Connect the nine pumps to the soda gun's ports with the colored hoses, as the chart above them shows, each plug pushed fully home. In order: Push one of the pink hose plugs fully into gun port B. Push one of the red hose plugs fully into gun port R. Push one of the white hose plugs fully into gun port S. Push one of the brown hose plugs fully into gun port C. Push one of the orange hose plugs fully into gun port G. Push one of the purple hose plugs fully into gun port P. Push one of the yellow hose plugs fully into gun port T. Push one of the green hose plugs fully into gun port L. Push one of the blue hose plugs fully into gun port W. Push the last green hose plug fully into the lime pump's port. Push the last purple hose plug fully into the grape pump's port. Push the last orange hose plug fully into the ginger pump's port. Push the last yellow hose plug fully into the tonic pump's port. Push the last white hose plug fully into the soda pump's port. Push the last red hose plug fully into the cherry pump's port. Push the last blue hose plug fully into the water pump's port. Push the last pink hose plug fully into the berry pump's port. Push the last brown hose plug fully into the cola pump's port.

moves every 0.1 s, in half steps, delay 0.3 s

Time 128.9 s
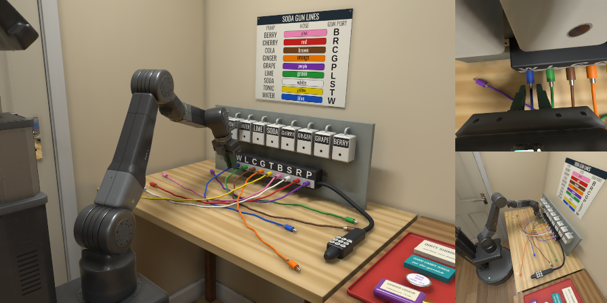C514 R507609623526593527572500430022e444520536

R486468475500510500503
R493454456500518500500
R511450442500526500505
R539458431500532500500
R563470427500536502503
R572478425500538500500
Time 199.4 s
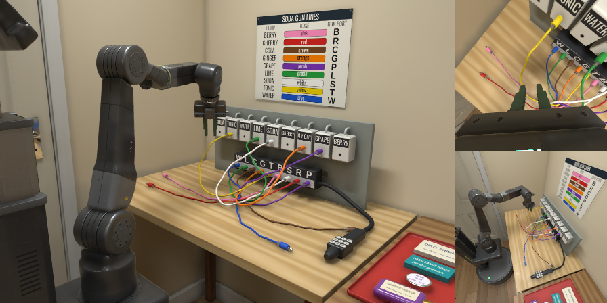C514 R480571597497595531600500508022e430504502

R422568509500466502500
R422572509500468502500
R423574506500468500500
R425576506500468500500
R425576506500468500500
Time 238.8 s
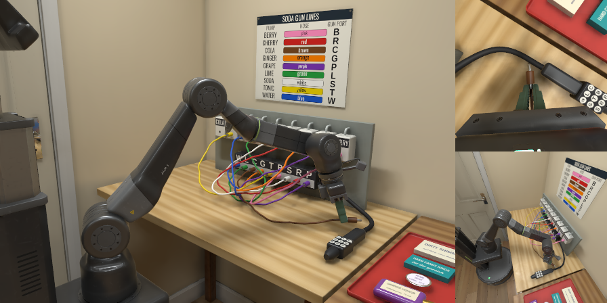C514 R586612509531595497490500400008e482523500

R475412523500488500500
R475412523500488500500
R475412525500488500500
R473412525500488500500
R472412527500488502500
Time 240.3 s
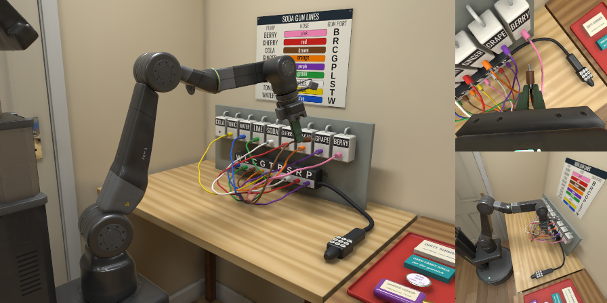C514 R553564545530595508526500403008e451508501

R424504576500486500500
R424504576502488500500
R423504574502488501500
R423504574500486502500
R424504576500486500500
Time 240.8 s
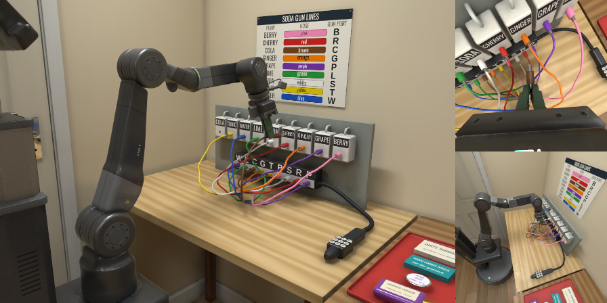C514 R533565566529595511538499407008e442506503

R424504576500486500500
R423504574500486500500
R423504574502486501500
R423504574502486501500
R425502574500486500500
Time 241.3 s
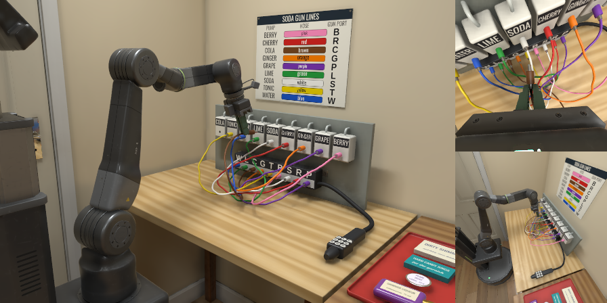C514 R513566587527595514549499413008e437506508

R426502576500486500500
R424504576500486502500
R423504574502486501500
R425508574502486500500
R430514575502486500500
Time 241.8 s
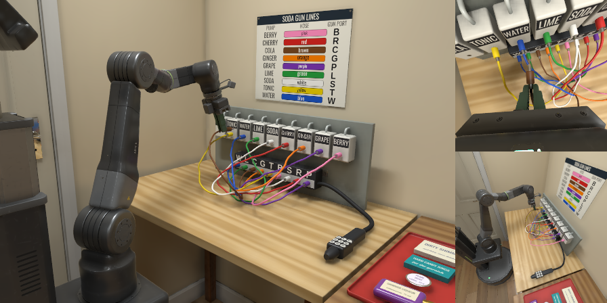C514 R493568608525595518560499420008e433509517

R440524576500488502500
R472532573500488502500
R503538565500490500500
R518530547502494500500
R516518531
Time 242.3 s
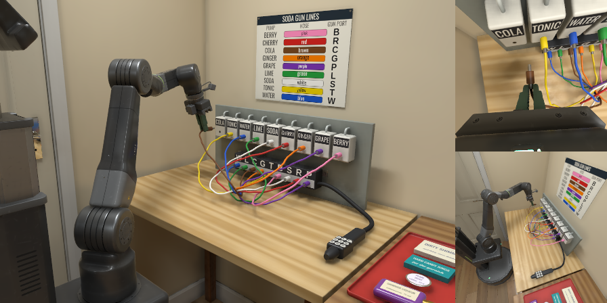C514 R477573629522595521570499428008e431515531

R509506512502498500500
hold
hold
hold
hold
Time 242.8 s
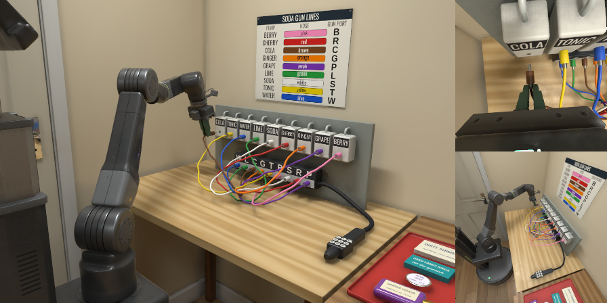C514 R480579637522595522572499431008e433520538

hold
R501498498
R503498495
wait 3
R508496508500500502500
R516494517
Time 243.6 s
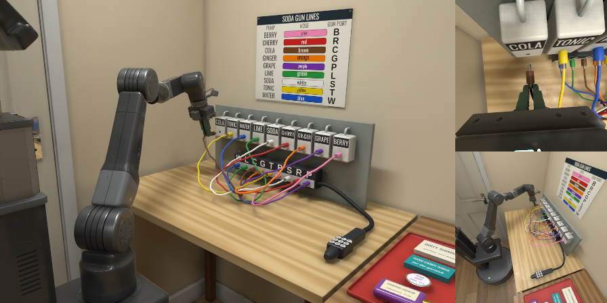C514 R481578636522595522572499431008e433520538

R519496518500500502500
R516498515
R515496513
R514498513
R516498515
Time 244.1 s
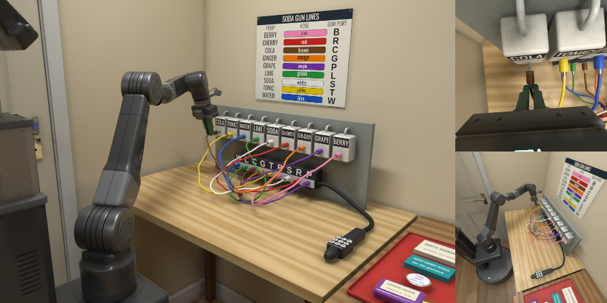C514 R484578640521595522572500431008e435523542

R521500518503500497500
R521500520
R525500525
R525502525507500494500
hold
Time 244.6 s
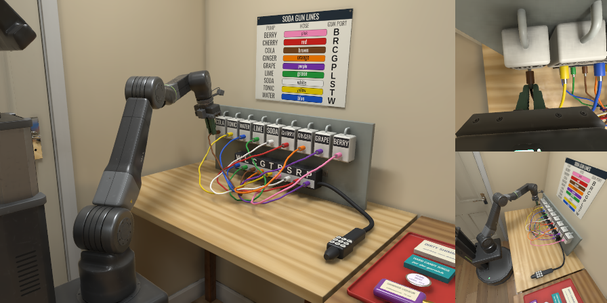C514 R486578642520596520572500431008e437527547

hold
R513500511507500496500
R507498504
R502498501505500497500
R501498498502500500514
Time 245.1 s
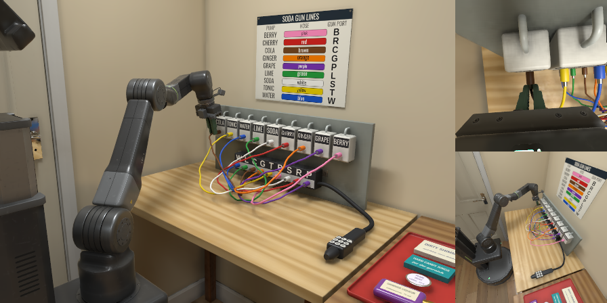C514 R487578643520596520572500431008e438528548

R501498498
R501498498
hold
hold
hold
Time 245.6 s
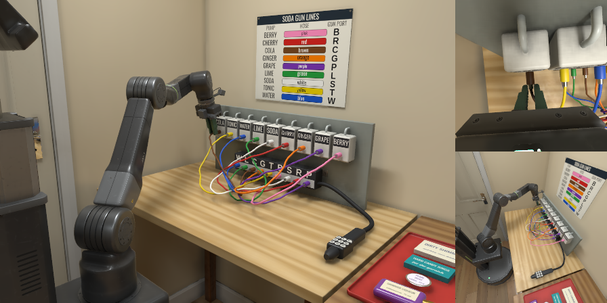C514 R487578643520596521572500431022e437526546

hold
R499498496
hold
R499498496
hold
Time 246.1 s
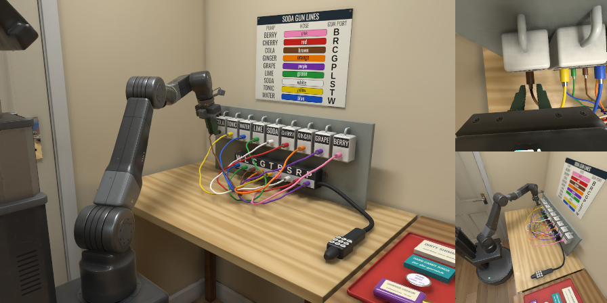C514 R487578643520596522572500431022e437526546

hold
R491480488
R480462476500500500506
R466444461
R455434449500500500522
R446432437
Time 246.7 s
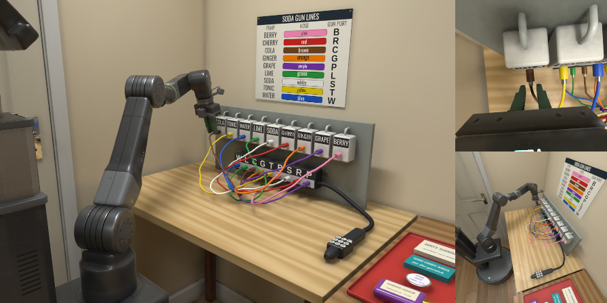C514 R484574641520596522572500431022e436524543

R438438431500500500522
R435442429
R435444429500500500514
R440448432
R448454439500500500505
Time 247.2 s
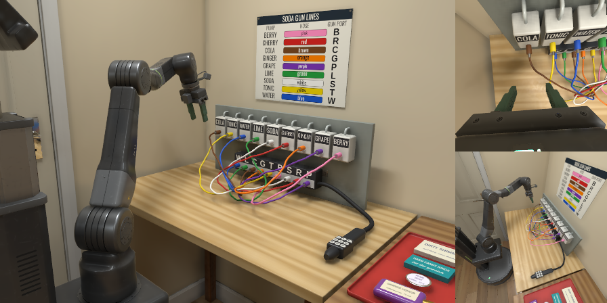C514 R469558625521595522572500431061e427512525

R460464454
R474476469
R488488486
R497496495
hold
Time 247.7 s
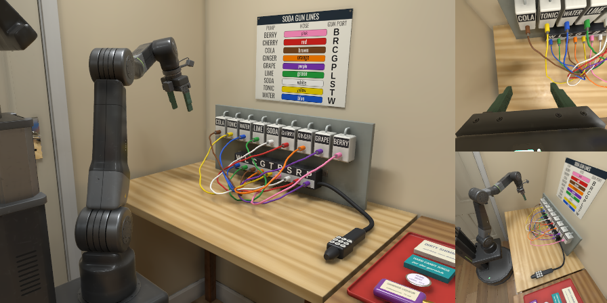C514 R456547611521595522572500431080e422506510

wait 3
R502498500
hold
R501500498
R501500498
hold
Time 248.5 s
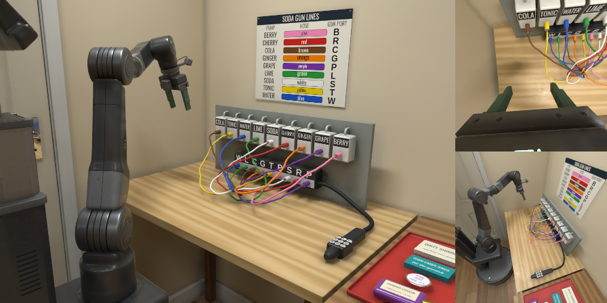C514 R456547611521595522572500431080e422506510

hold
hold
hold
hold
hold
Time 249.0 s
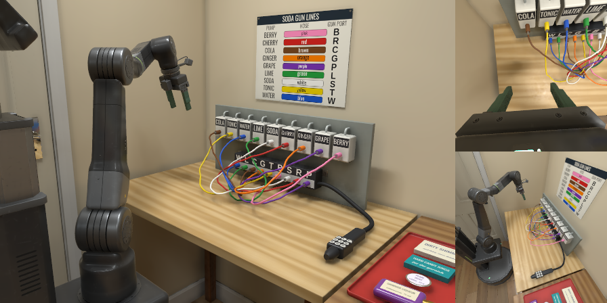C514 R456547611521595522572500431080e422506510

hold
hold
hold
hold
hold
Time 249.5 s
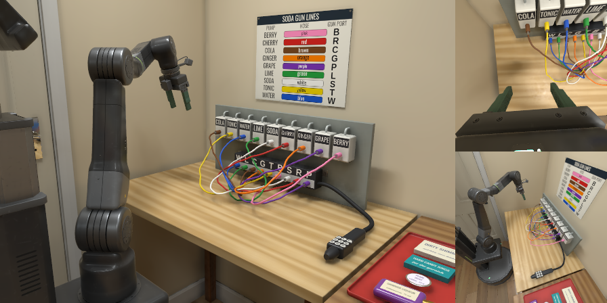C514 R456547611521595522572500431080e422506510

done
